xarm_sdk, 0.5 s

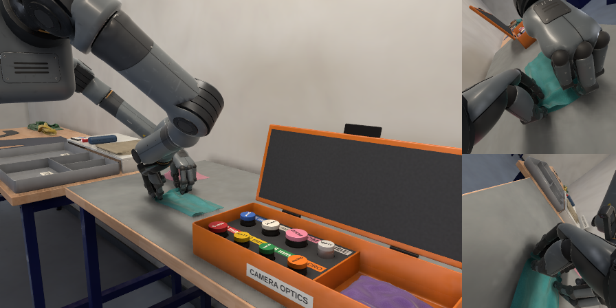R 444 111 18, 23 4 -97, 4 100 6, 12, tips 17 30 123, 24 58 125, 6 60 124, -13 40 67. L 536 103 17, -3 -4 -100, 5 100 -4, 17, tips 17 -27 123, 25 -63 124, 6 -59 124, -13 -40 66. Camera -159 -885 397, 67 71 -21, 73 -68 0
right.set_servo_cartesian([443.6, 110.7, 18.0, 176.7, 13.2, 176.8])
right.set_gripper_position(109)
right.move_thumb(16.6, 30.2, 123.4)
right.move_index(24.5, 57.7, 124.7)
right.move_middle(5.6, 60.3, 124.4)
right.move_ring(-13.1, 40.3, 66.7)
left.set_servo_cartesian([536.1, 103.5, 17.4, -177.5, -1.7, 176.8])
left.set_gripper_position(152)
left.move_thumb(16.5, -27.5, 123.4)
left.move_index(25.0, -62.9, 124.5)
left.move_middle(5.6, -59.4, 124.4)
left.move_ring(-13.1, -40.2, 66.4)

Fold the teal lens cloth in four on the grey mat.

right.set_servo_cartesian([444.2, 102.8, 16.5, 176.8, 13.2, 176.8])
right.set_gripper_position(0)
right.move_thumb(16.6, 38.5, 123.5)
right.move_index(23.2, 47.8, 123.6)
right.move_middle(5.6, 50.6, 124.5)
right.move_ring(-13.5, 40.2, 66.4)
left.set_servo_cartesian([535.5, 96.2, 16.3, -177.5, -1.7, 176.8])
left.set_gripper_position(7)
left.move_thumb(16.5, -35.0, 123.7)
left.move_index(24.6, -54.3, 124.5)
left.move_middle(5.6, -50.1, 124.3)
left.move_ring(-13.3, -40.2, 66.5)
